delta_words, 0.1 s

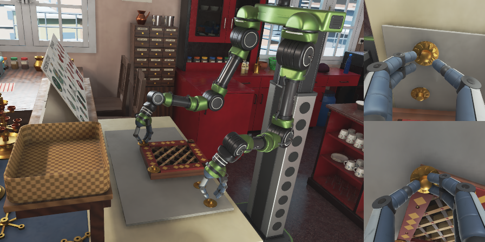R -150 732 1503, 0 100 0, 75 0 66, 11, tips 0 -14 144, 12 13 146, -12 14 146. L 181 751 1084, 0 100 0, -95 0 -30, 26, tips 0 22 145, 12 -21 146, -12 -21 146. Base. Camera 808, 3 37 93, 100 -8 0

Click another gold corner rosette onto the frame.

R up 1 away 1 tipaway 0 close 11t500501500i500501500m500500501 L right 1 down 9 open 1t500500500i500500500m500500500 B500500500
